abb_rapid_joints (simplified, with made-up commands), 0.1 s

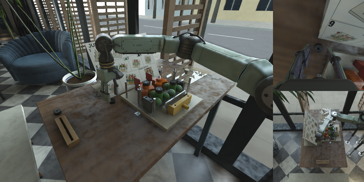R joints 20 95 -86 82 -85 94 -129, 770 215 49, 0 0 -100, 21 -98 0, 53. Torso joints 611. Base. Camera 273 478 422, 64 -55 -54, -66 -75 -1
MoveAbsJ [19.7,95.3,-86.4,82.1,-85.0,94.5,-129.5], v10, fine, tool0;
g_MoveTo 53.0;
Set_torso [610.7];
Set_base [0.0,0.0,0.0];

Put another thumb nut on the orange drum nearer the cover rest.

MoveAbsJ [19.8,95.2,-86.5,82.1,-85.1,94.3,-129.5], v10, fine, tool0;
